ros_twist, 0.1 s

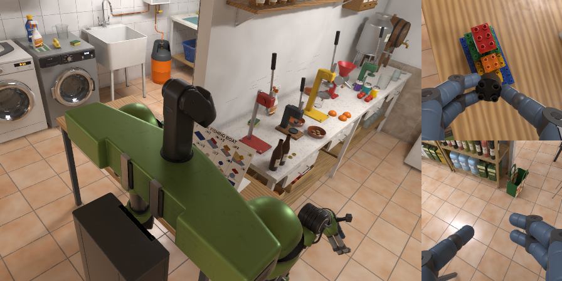R 576 -306 389, 40 -59 -70, -84 -54 -2, 43, tips 0 -30 145, 12 30 146, -12 30 146. L 473 618 146, 19 39 -90, 94 -35 4, 21, tips 0 17 144, 12 -22 146, -12 -20 146. Base. Camera -315 -373 1259, 63 52 -58, 70 -71 12

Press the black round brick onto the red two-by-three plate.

right_twist: {linear: {x: -0.003, y: 0.002, z: 0.002}, angular: {x: 0.00, y: 0.00, z: 0.00}}
right_gripper: {position: 0.043}
right_thumb: {thumb_x: 0.000, thumb_y: 0.000, thumb_z: 0.000}
right_index: {index_x: 0.000, index_y: 0.000, index_z: 0.000}
right_middle: {middle_x: 0.000, middle_y: 0.000, middle_z: 0.000}
left_twist: {linear: {x: 0.032, y: 0.208, z: -0.002}, angular: {x: -0.96, y: 0.28, z: 0.88}}
left_gripper: {position: 0.007}
left_thumb: {thumb_x: 0.000, thumb_y: 0.000, thumb_z: 0.000}
left_index: {index_x: 0.000, index_y: 0.000, index_z: 0.000}
left_middle: {middle_x: 0.000, middle_y: 0.000, middle_z: 0.000}
cmd_vel: {linear: {x: 0.000, y: 0.000}, angular: {z: 0.00}}
